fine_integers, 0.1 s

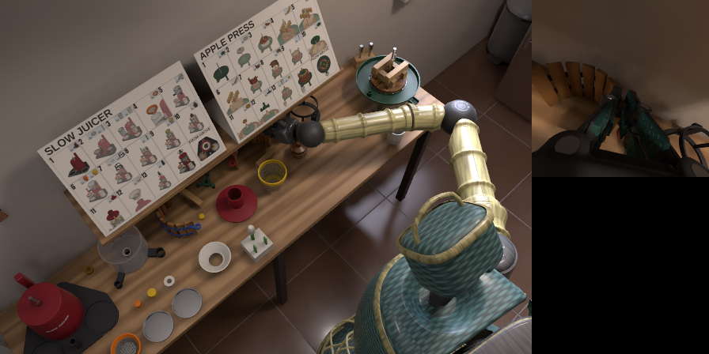R 874 -29 880, 79 27 -54, 33 -94 1, 9. Base. Camera -47 446 2323, 45 -22 -87, -52 -85 -5
87386,-2943,87986,-25944,-4443,-14105,947,0,0,0

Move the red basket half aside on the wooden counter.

87409,-2984,89154,-25993,-4331,-14128,27,-10,0,-2
